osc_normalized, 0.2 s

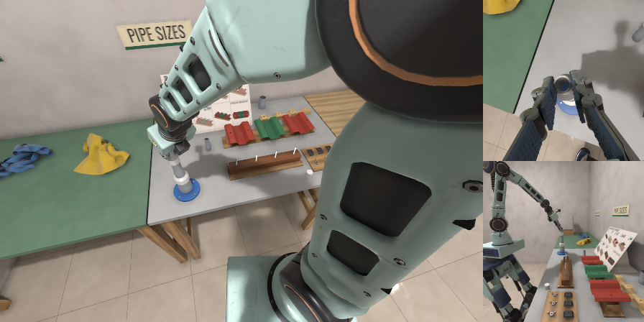R 395 350 249, 38 37 -85, 69 -72 0, 21. Base. Camera -4 133 691, 63 -1 -78, -2 -100 0

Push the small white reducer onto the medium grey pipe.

[-0.001, 0.000, -0.032, 0.000, 0.000, 0.000, 1.00, 0.000, 0.000, 0.000]
